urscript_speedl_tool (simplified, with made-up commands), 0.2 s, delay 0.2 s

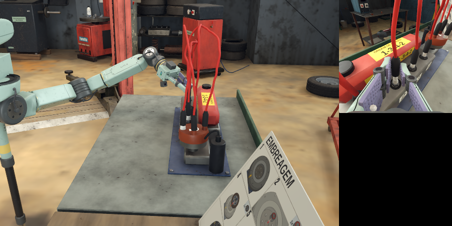R 73 418 1301, 61 38 -69, -75 0 -67, 17. Base. Camera 573, 0 38 93, 100 -1 0

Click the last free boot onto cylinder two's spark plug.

speedl(in_tool([-0.035, 0.002, 0.016, 0.00, 0.00, 0.00]), a=5)
rq_move(255)
set_base([0.000, 0.000, 0.00])
